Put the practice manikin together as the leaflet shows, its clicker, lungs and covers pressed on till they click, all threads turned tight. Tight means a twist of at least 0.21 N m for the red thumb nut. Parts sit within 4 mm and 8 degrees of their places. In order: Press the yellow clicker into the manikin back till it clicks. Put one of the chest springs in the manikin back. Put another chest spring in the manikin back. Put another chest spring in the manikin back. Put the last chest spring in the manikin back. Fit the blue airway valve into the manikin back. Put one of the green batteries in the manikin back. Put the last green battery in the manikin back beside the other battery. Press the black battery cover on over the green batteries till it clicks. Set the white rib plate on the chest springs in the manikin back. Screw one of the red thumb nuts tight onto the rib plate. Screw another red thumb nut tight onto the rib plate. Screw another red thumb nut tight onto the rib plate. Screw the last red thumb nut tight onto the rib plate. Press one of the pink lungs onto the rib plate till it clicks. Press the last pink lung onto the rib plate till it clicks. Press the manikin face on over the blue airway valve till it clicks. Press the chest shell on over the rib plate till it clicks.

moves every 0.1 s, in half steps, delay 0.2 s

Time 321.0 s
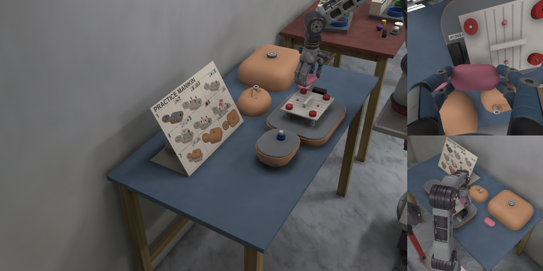C537 R596736661501600500431501428080t519452647i518547647m482549647r482451647e682629664

R461530453500488500500
R481532475
R493522494
R498510498
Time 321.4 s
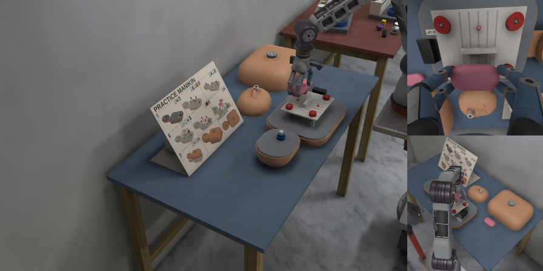C537 R586740648500600501442501419080t519452647i518547647m482549647r482451647e671634658

hold
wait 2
R499500496498498500500
R498502491498496498500
R498504489
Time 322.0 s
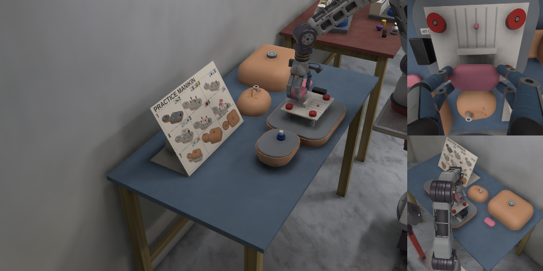C537 R585742648500600500442500419080t519452647i518547647m482549647r482451647e669635658

R499508494
R500518498
R500528500
R500530500
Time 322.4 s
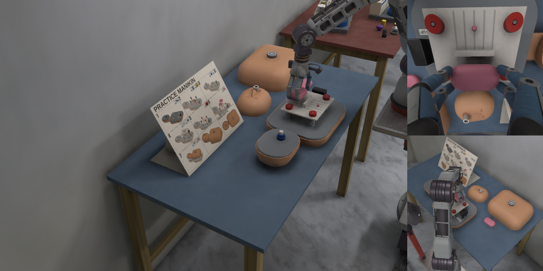C537 R585743646501600500443500418080t519452647i518547647m482549647r482451647e668635657

R500524500
R500512500
R500504500
hold
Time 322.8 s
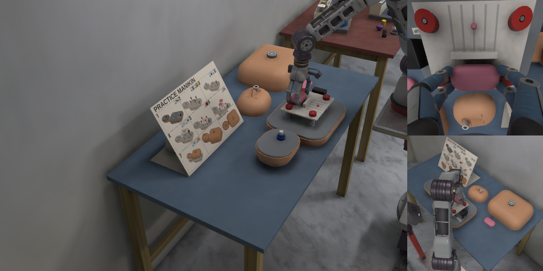C537 R585749646501600500443500418080t519452647i518547647m482549647r482451647e666637657

hold
R500502500t500505500i500493500m500492500r500510500
R500500500t500499500i500499500m500499500r500500501
Ri500501500m500501500r500499500
R500496500t500499500
R500492500t500499500i500501500m500501500r500499500
R500486502t500499500i500501500m500501500
R502484502t500498500i500502500m500502500r500498500
R502484502t500498500i500503500m500501500r500499500
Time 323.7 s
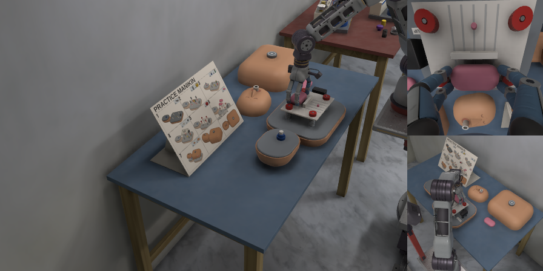C537 R585748646501600500443500418083t519450647i518549647m482551647r482449647e666636657

R500490500m500501500
hold
hold
hold
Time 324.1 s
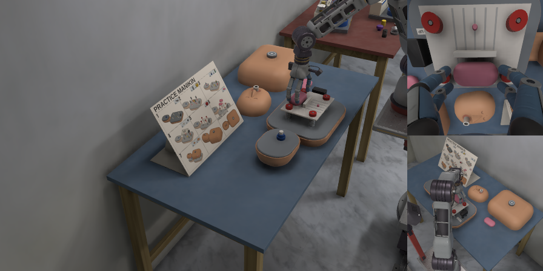C537 R585745646501600500443500418087t519448647i518551647m482552647r482447647e667636657

R500498500t500504500i500498500m500496500r500503500
R500496500t500508500i500494500m500493500r500506500
Rt500511500i500491500m500490500r500510500
Rt500509500i500489500m500489500r500511500
Rt500506500i500496500m500495500r500504500
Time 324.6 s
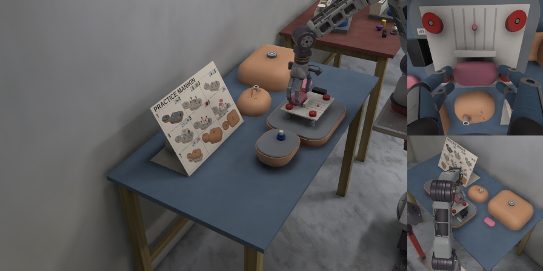C537 R585744646501600500443500418080t519453647i518549647m482548647r482451647e667636657

R500502500t500504500i500496500m500495500r500504500
Rt500498499i500493499m500493499r500507499
R500502500t500506498i500481497m500482497r500519497
R500504500t500501500i500499500m500499500r500501500
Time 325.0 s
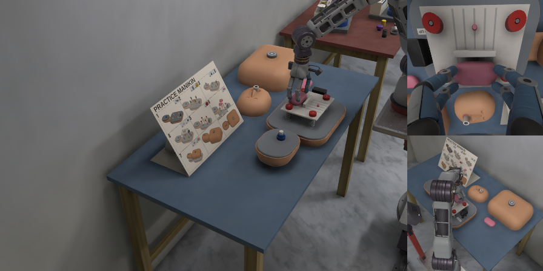C537 R585745646501600500443500418065t519461647i518541647m482540647r482458647e667635657

R500506500i500503501m500504501r500497501
R500514500i500509502m500509502r500492502
R500522500i500507501m500509502r500493501
R502528500i500505500m500509501
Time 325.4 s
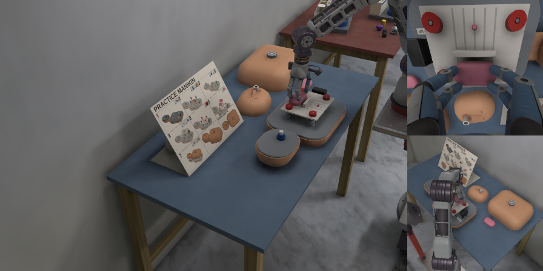C537 R585745646501600499443500418057t519462647i518535647m482532645r482464646e667636657

R502534500m500506501
R502536498
R502538498
Ri500500502m500501502r500501500
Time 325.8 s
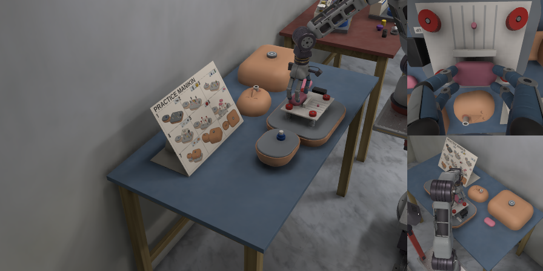C537 R584746646499600499443499418063t519460647i518539645m482538645r482459647e667636657

R504538501t500507499i500491500m500491500r500510499
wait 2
R504526499t500506500i500493501m500493501r500508500
R504516499t500498501i500502502m500503502r500500501
R504506501t500489501i500513502m500513502r500490501
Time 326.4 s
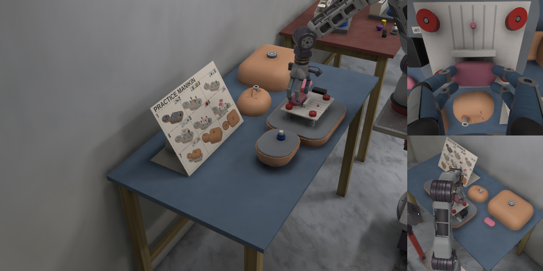C537 R584746646499600498443498418063t519460646i518539645m482538645r482458647e667636658

R504494501t500485500i500516501m500517501r500487500
R504474501t499485499i500516500m500519500r500487499
R504454509t500493499i500508499m500510499r500493499
R513458542t500498500i500503500m500503500
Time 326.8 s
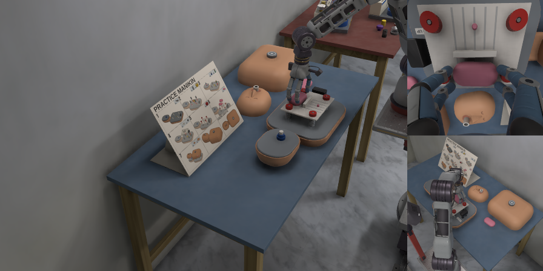C537 R585745646501600499443499418086t519449647i518550647m482550647r482449647e667636658

R524472577t500501500r500499500
R534494599500498498500
R537508604502496500500i500499500m500499500
R536520606502494500500
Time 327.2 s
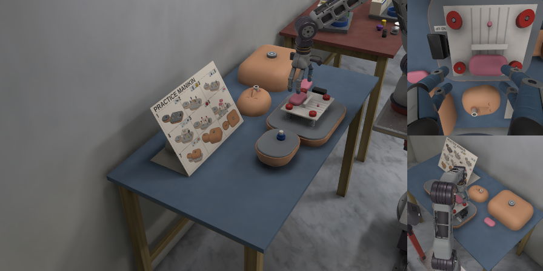C537 R588738657501600499443500418095t519445647i518556647m482556647r482445647e673633661

R538522607
R536528606500496500500
R536526606502496500500
R535530604502496500500
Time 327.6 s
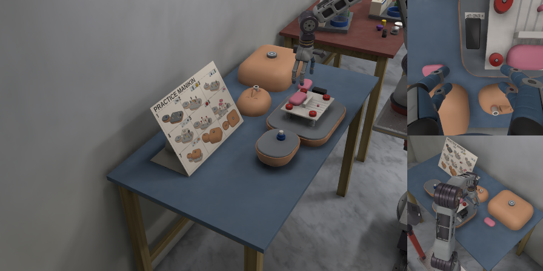C537 R596742679501600499446500416093t518445646i518555647m482555647r482445647e677631668

R535532602502496500500
R534542599500496500500
R532550595502496500500
R527564582502496500500
